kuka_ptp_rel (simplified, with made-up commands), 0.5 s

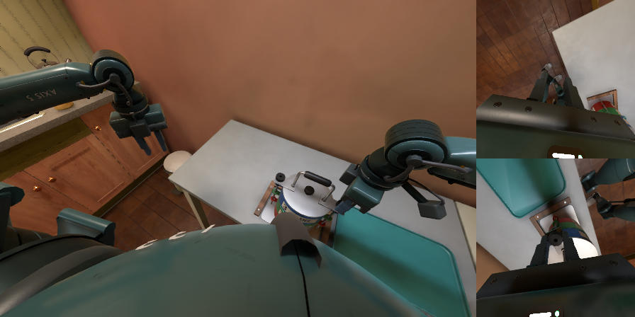R joints 86 55 -90 129 -94 89 -167, 348 -190 186, 0 0 -100, -87 49 0, 26. L joints 96 80 -90 123 -86 94 -98, 354 338 237, 0 0 -100, 61 -79 0, 33. Torso joints 489. Base. Head 16 49. Camera 105 21 564, 64 18 -75, 27 -96 0

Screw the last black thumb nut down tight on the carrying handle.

R: PTP_REL {A1 2.03, A2 -0.15, A3 -0.88, A4 0.02, A5 1.41, A6 0.05, A7 40.52}
R: GRIP(23.4)
L: PTP_REL {A1 0.69, A2 -0.15, A3 0.54, A4 -0.19, A5 0.78, A6 0.96, A7 0.03}
SET_torso({t1 -6.5})
